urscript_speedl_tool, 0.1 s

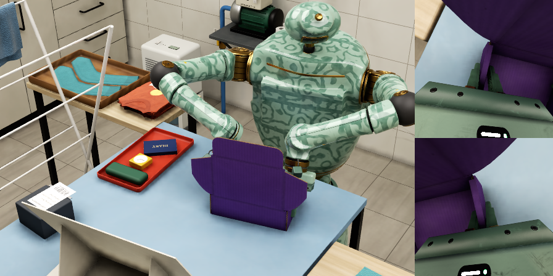R 1 1166 1487, -15 92 -36, -93 -1 37, 9. L 201 1151 1406, -16 91 -39, -93 -1 35, 18. Base. Camera 1186, -1 54 84, 100 2 0

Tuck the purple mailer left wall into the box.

speedl(in_tool([0.000, 0.000, 0.000, 0.00, 0.00, 0.00]), a=5) # right
rq_move(237) # right
speedl(in_tool([0.008, -0.004, -0.018, -0.16, -0.02, -0.08]), a=5) # left
rq_move(230) # left
set_base([0.000, 0.000, 0.00])
